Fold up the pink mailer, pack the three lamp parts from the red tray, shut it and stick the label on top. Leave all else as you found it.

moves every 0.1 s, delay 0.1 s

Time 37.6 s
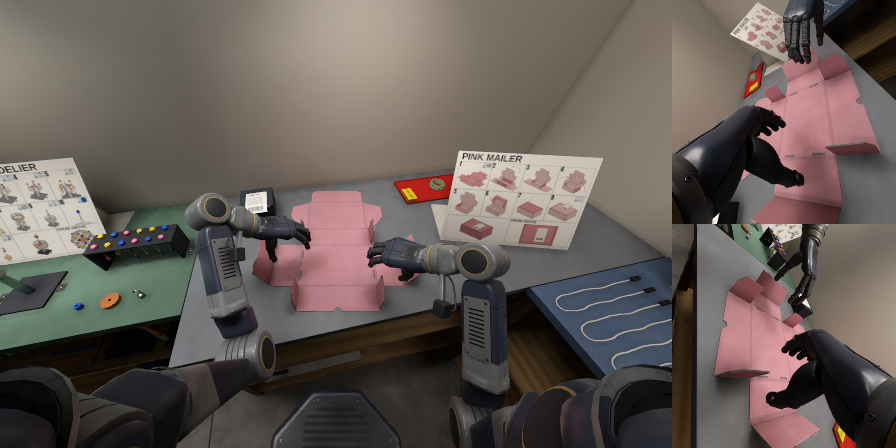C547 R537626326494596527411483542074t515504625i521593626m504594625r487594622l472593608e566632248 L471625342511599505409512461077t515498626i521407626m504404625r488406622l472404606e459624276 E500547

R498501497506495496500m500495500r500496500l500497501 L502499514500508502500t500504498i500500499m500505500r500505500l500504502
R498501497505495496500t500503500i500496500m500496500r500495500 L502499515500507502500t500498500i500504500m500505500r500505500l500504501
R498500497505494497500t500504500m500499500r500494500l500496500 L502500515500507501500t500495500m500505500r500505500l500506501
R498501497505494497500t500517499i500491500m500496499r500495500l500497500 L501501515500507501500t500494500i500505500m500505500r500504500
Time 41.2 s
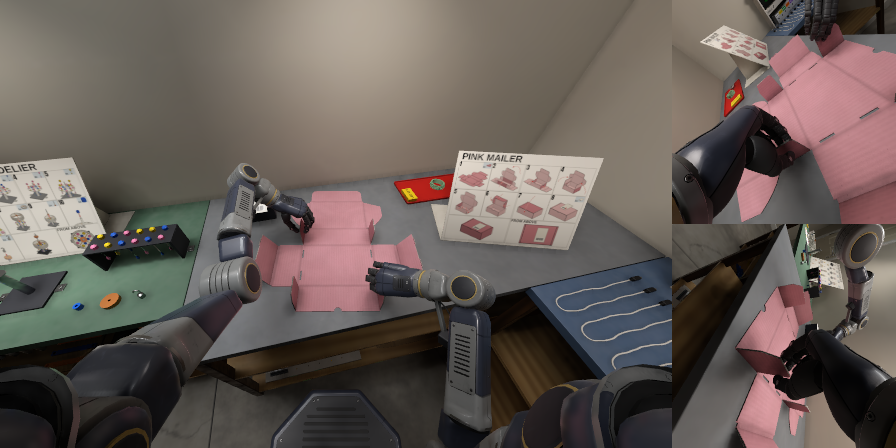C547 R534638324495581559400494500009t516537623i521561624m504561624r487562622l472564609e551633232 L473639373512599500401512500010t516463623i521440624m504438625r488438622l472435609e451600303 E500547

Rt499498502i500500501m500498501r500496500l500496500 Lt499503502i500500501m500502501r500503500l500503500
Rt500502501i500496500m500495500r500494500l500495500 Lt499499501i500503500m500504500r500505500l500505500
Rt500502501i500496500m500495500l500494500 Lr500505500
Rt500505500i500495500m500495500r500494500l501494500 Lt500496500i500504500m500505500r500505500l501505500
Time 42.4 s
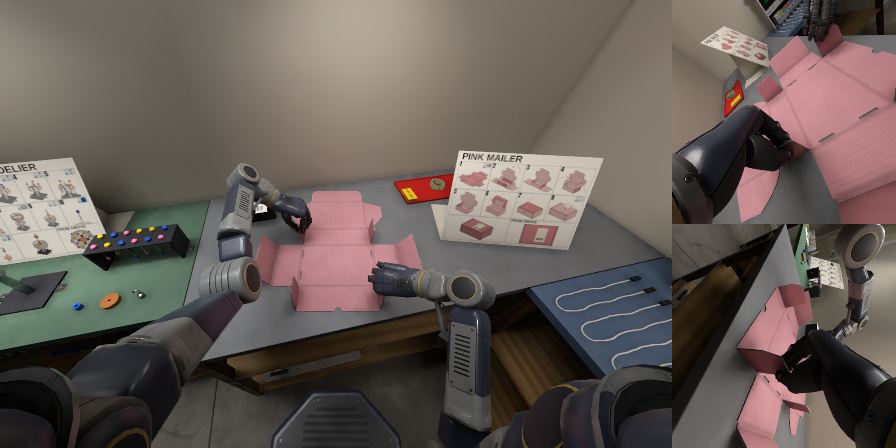C547 R534638324495581559400494500000t515543624i519554625m504555626r487549622l473551609e551633232 L473639373512599500401512500000t515460624i521447625m504447625r488447622l472448609e451600303 E500547

R504506502498500506500 L497506496503499495500t505464480i500518491m501510495l501502499
R505505505494500507500t507534481 L497506494507499496500
R505504508488501508500 L499505491511500498500
R506504511485502508500 L499505489513500497500
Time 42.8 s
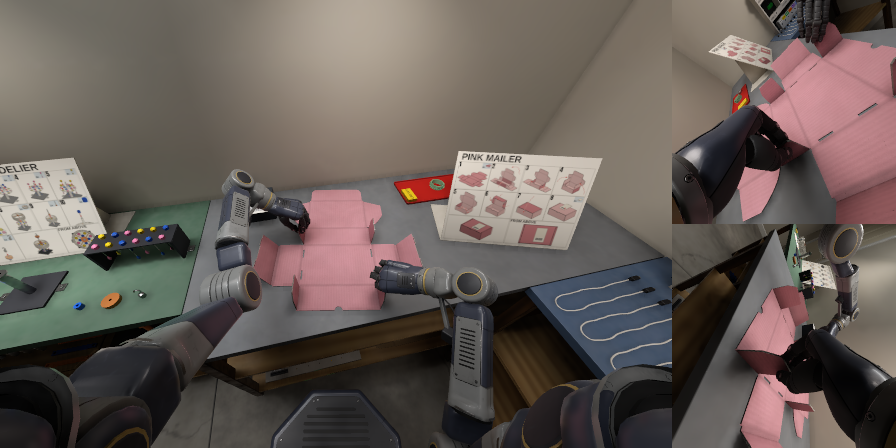C547 R536639326486585551401483501000t514543623i521554625m502555625r487549622l473551609e556633238 L472639373518598512402518502000t514459624i519447625m504447625r487447622l471449609e452607299 E500547

R505505513485502507500 L498506488514501495500
R504506513486504505500 L497506487514502494500
R503507513487506504500 L497506487512503495500
R501508514490506501500t506535480m503489495 L498507487507505498500
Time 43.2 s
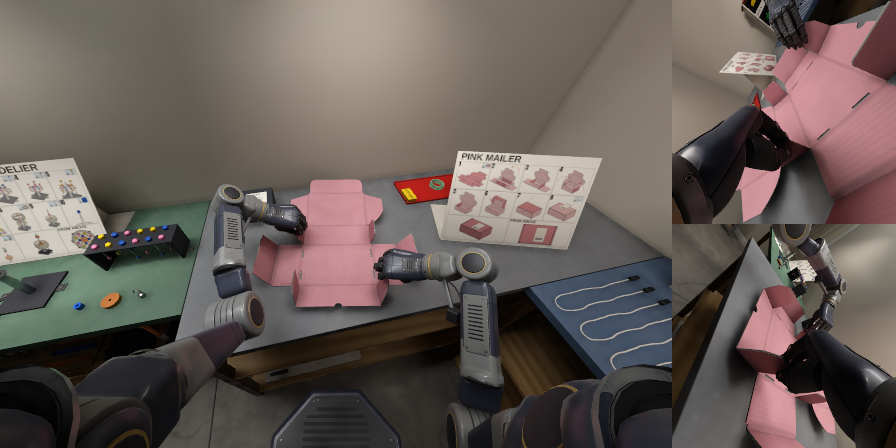C547 R538639331480592534404476511000t514543624i521554625m502555625r487549622l473551609e566632248 L471638369526591532403524509000t514459624i519447625m504447625r487447622l471449609e452616289 E500547

R498510514493506497500 L500507487503506501500
R496511514495505494500e511497511 L501508486500506503500
R495513513496502492500 L502509486499506505500i501520490l502500500
R494514512498498490500 L503511485498506506500
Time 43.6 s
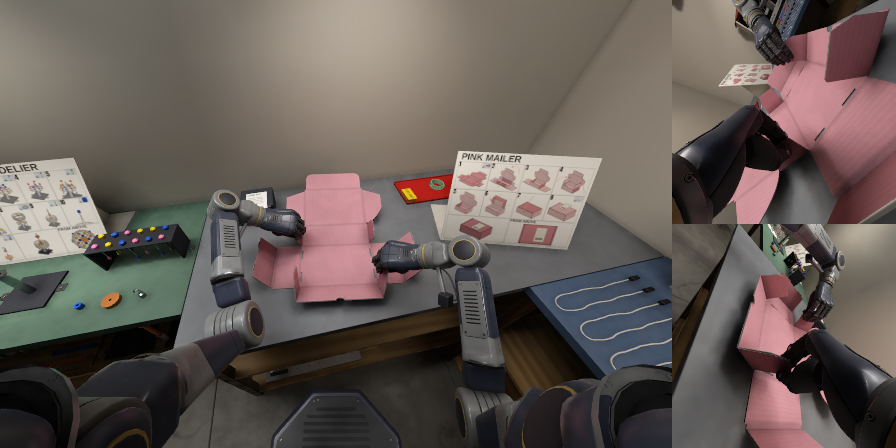C547 R537639336487595529403482518000t514543623i522554625m505556626r487549622l473551609e570631252 L471638366526590534404521517000t514458623i519446625m504447625r488449621l472449608e452617288 E500547

R492514511498494489500 L504512484498504507500r500503499
R493514510499491490500 L505514483499500509500e508510484
R493514509499489492500 L507516484501496509500
R494514507500488494500m500486493 L508517484505493508500
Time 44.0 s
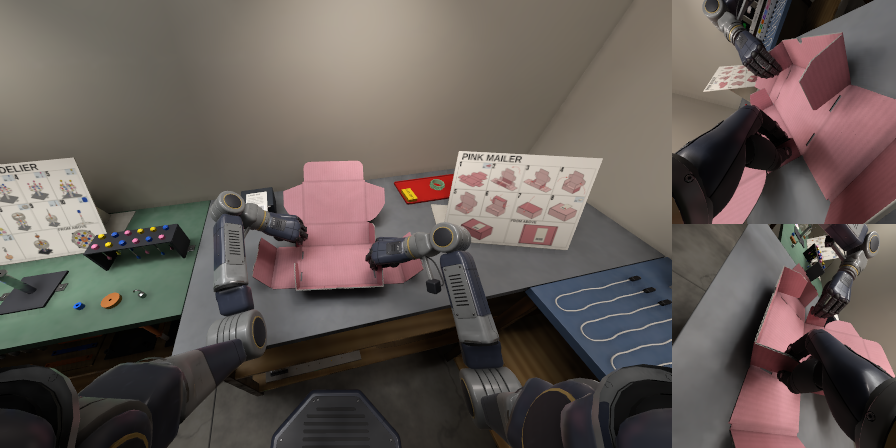C547 R535643340498596526400495508000t512544623i522554625m505557627r487549622l473551609e575628260 L472640361517592536402510519000t513458623i519446625m504447625r487449621l473449609e454620284 E500547

R494514506500487496500 L507518485508491506500
R494513504500488499500 L506518488509490504500
R496512503500490500500 L505517490509491503500
R498510503500493500500 L503517492509493502500
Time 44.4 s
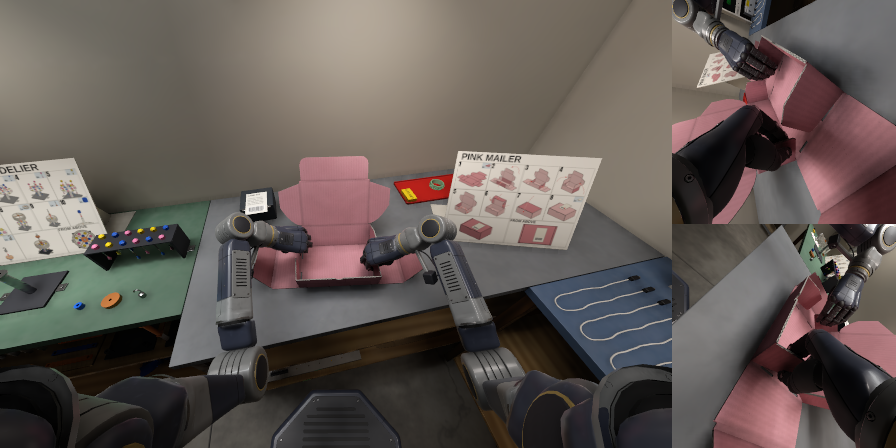C547 R532647343496597525401499489000t511544623i522554625m504557627r487549622l473551609e577625269 L475644356503585553400500505000t513458623i519446625m504447625r487448621l473449609e456629265 E500547

R499509502500496501500 L502516493508495500500
R500507502t510534481m501485492 L500515495506497500500
R500505501 L499513497504498500500
hold
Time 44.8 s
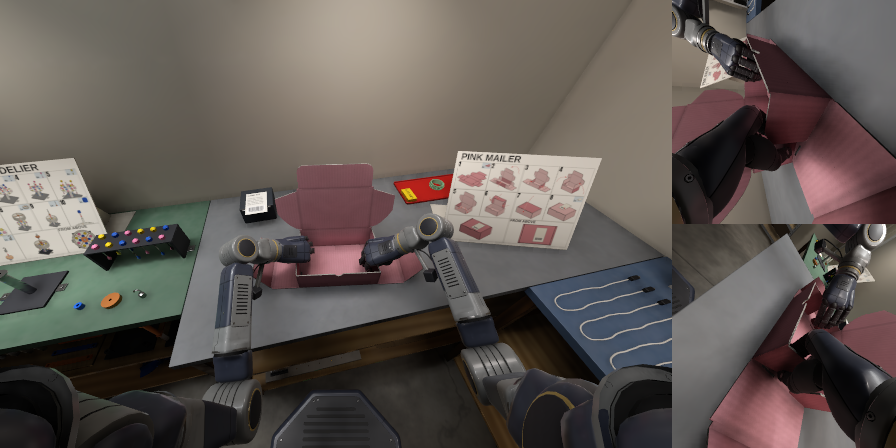C547 R531649343494597525401497486000t512544623i522554625m506557627r487550622l473551609e578624269 L475647354500577564400500500000t513458623i519446625m504447625r487448621l473449609e454632254 E500547

L498508500
hold
hold
L499508499503499501500
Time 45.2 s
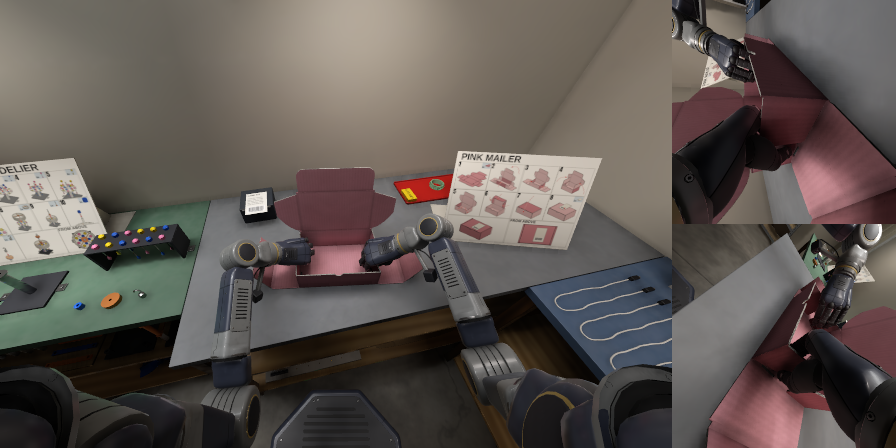C547 R531649343494597525401497486000t512544623i522554625m507557627r487550622l473551609e578624269 L475647354500577564400500500000t514458623i519446625m504447625r487448621l473449609e454632254 E500547

Rt510534481 L500510497507497502500
L501511496508496502500
L501509496508497502500
L500508497505498501500
